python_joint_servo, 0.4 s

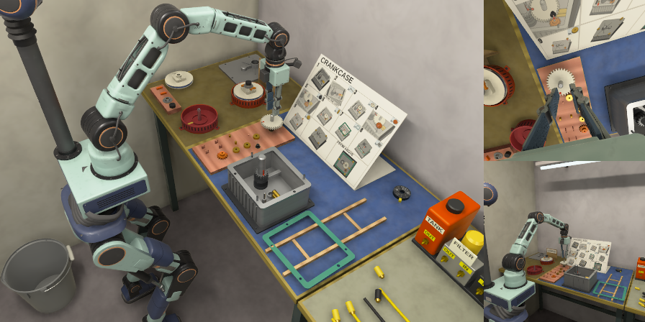R joints -4 39 -13 75 8 67 -8, 614 -44 134, 0 -1 -100, -3 -100 1, 28. Torso joints 333. Base. Camera -132 -1036 1061, 38 61 -70, 85 -53 0
arm.servo_j([-0.070, 0.675, -0.228, 1.311, 0.141, 1.167, -0.133])
arm.gripper.move(0.028)
torso.move(0.333)
base.move(0.000, 0.000, 0.000)

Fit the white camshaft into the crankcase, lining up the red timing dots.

arm.servo_j([-0.073, 0.702, -0.216, 1.297, 0.138, 1.152, -0.153])
